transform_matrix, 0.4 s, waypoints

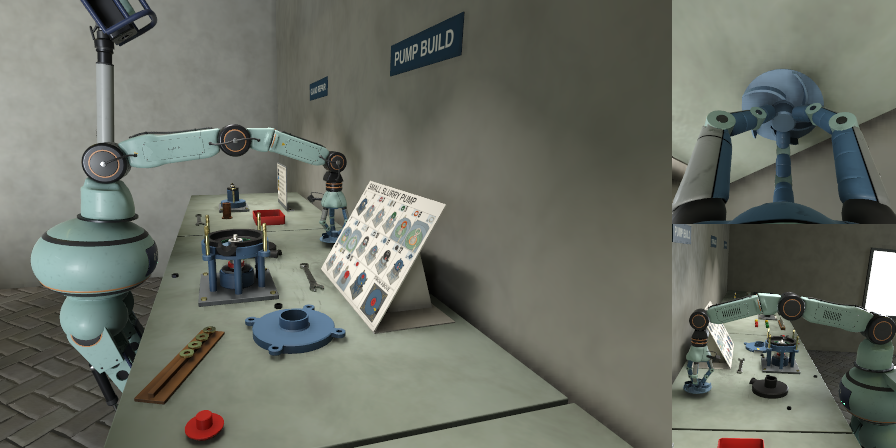R 702 24 902, 1 1 -100, 91 41 1, 24, tips 0 -20 145, 16 10 145, -20 10 146. Base. Camera 293 -1405 1258, 27 94 -22, 96 -28 1
matrix: -0.412 0.911 0.009 0.702 0.911 0.412 0.008 0.024 0.004 0.011 -1.000 0.902; gripper: 0.024; thumb: 0.000 -0.020 0.145; index: 0.016 0.010 0.145; middle: -0.020 0.010 0.146
base: 0.000 0.000 0.000

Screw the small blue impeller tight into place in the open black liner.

matrix: -0.599 0.801 0.007 0.669 0.801 0.599 0.012 -0.005 0.005 0.013 -1.000 0.972; gripper: 0.009; thumb: 0.000 -0.010 0.140; index: 0.000 0.004 0.136; middle: 0.000 -0.001 0.134
